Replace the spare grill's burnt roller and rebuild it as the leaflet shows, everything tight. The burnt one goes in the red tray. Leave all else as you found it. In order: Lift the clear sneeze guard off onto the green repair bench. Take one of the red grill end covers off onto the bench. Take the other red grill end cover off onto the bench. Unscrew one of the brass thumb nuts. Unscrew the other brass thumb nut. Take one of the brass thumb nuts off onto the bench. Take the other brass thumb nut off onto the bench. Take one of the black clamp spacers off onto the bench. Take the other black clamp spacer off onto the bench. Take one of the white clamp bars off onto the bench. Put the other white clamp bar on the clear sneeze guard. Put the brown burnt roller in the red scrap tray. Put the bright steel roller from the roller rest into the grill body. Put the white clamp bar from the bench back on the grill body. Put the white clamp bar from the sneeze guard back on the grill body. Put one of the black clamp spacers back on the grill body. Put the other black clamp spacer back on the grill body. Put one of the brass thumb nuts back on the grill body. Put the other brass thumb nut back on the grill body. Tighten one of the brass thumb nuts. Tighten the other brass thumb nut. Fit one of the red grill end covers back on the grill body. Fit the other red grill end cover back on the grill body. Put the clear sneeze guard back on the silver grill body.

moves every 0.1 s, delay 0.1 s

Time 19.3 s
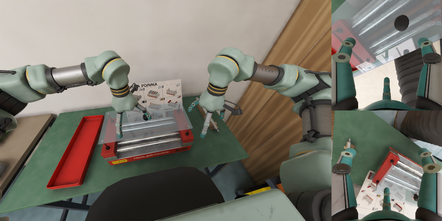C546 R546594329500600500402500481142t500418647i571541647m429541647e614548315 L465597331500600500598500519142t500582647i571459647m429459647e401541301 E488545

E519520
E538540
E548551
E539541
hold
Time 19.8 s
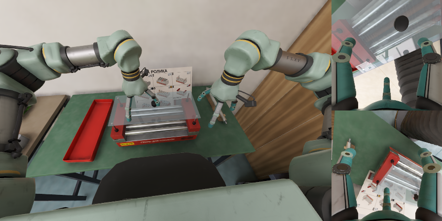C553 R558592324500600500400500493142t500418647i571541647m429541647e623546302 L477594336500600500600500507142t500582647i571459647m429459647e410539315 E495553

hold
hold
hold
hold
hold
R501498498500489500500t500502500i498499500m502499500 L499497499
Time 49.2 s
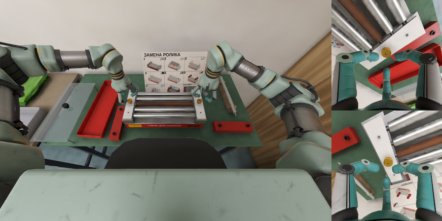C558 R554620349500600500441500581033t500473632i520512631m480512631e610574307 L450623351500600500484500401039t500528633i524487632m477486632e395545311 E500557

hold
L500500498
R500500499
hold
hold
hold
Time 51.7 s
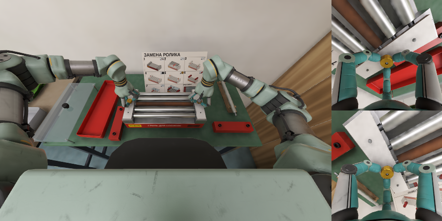C558 R553633349501600500447500585030t500478633i521512632m480512632e607583306 L450633351500600500485500401030t500522633i521488632m480488632e395551312 E500557

Rt500503500i496498500m504498500 Li496502500m504502500
Rt500503500i496498500m500499500 Lt500502500i499500500m504502500
Rt500504500i501500500m499500500 Lm504502500
Rt500500499i498499499m503498498 Lt500499499i497502499m502501499
Rt500503497i493496496m508496495 Lt500494497i493504496m506503496
Rt500505495i489494493m512494493 Lt500491496i489506493m509505493
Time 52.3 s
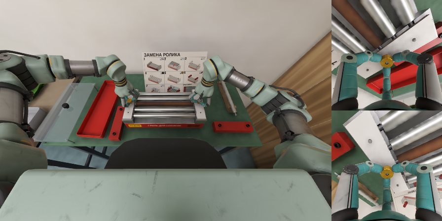C558 R553632349501600500447500585025t500481633i519511633m481511633e607583306 L450633351500600500485500401026t500522633i519489633m484491633e395551312 E500557

Rt500506496 Lt500494497i491505494m507504495
hold
hold
Rt500506497i489495494
hold
R500497498m511494494 L500497498
Ri489495493
Ri488494493m511494493
Rt500506496
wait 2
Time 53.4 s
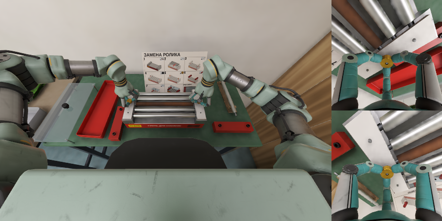C558 R553633349501600500447500585022t500481632i518510632m483509632e607583305 L450633350500600500485500401022t500520632i517490632m485491632e395551311 E500557

R500498498500475500500 L500497498500475500500
R500498499500450500500 L501497498500450500500
R500497499500431500500 L501497498500431500500
R500497499500425501500 L501497498500425500500i491504495m508504495
R500497499500423501500 L501497498501423500500t500494496i490505494m509505494
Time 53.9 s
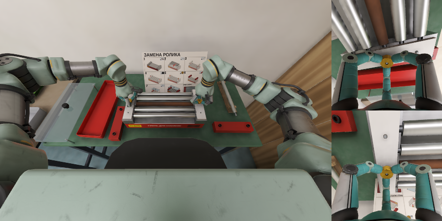C558 R553633349501600500411501545022t500481632i516510632m483508632e609579306 L450633350500600500538500408023t500520632i517490632m484491632e395553311 E500557

R500498499500423501500i490494493m513496493 L501498498501422500500t500493496i489506493m510506493
R500498499500423500500 L501497499501422500500t500492496i488506493
R500497499500423500500 L501497499500422500500e501521498
R500497499500422500500 L500497499500423500500m511506493
R500497499500422501500 L500498499500423500500
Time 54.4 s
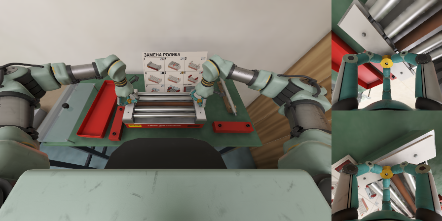C558 R553633349500600500420500439022t500481632i516510632m483508632e610570308 L450633350500600500600500495022t500519632i516490632m484491632e394560310 E500557

R500498499500422501500 L500498499501423500500
R501498498500423500500 L500498499500422500500
R500497498501423500500 L500498499500422500500
R500497498500423500500i490493493m513497493 L500498499500422500500
R500498499500422500500 L500498499500422501500
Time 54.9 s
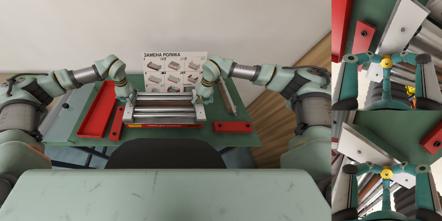C558 R553633349500600500520500402022t500481632i516510632m483508632e611562310 L451633350500600500548500588022t500519632i516489632m484491632e394568308 E500557

R500498499500422500500 L500498499500422501500
R500498499500422500500 L499498499500423500500
R500498499500422500500 L499498499500423500500e507523497
R500498499500423500500 L499498499500423500500
R500497499500423500500 L499498499500422500500
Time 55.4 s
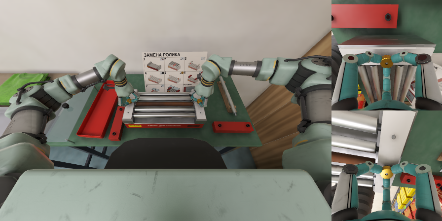C558 R553633349500600499597500476022t500481632i516510632m483509632e609555311 L450633351500600500442500581022t500519632i516489632m484491632e395576307 E500557

R500497499500423500500 L500498499500422500500
R500498499500423500500 L500498498500423500500
R500498499500424500500 L500498498500425500500
R500498499500426501500t500506497i492494494m511497494 L500498498500427500500t500494496i490506494m510505494
R500498499500426500500t500502499i496497498m505499498 L500498498500426500500t500498499i496503498m504502498e508514499
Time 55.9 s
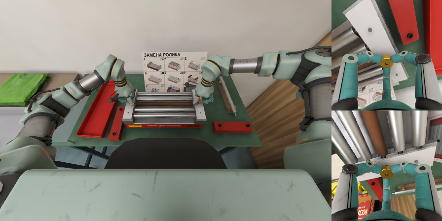C558 R553633349501600500564500576022t500481632i516510632m483509632e608549313 L450633351500600500401500484022t500519632i516489633m484491632e398585305 E500557

R500498498500427500500t500499500i501500500m499500500 L500498498500427500500t500501500i501500500m499500500
R500497498500444500500t500498500i501501500m498501500 L500498498500444500500t500502500i501499500m498499500
R500498498500467500500t500497500i502502500m498502500 L500498498500467500500t500503500i502498500m498499500
Rt500496500i503502500m497502500 L500498499500487500500t500504499i503498499m497499499
Rt500497500 L500499499i503498499m497499499
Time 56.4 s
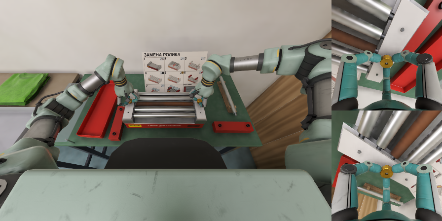C558 R553632349500600500490500599027t500478632i519511632m481510633e607544313 L450632350500600500443500418028t500522632i519488633m482489633e400589304 E500557

Ri502501500m498501500 Lt500502500
Rm499501500 Lm498499500
Ri501500500 Li501500500
Li501501500
R500499499m500501500
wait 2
R500499499500525500500 L500499499500525500500e493479506
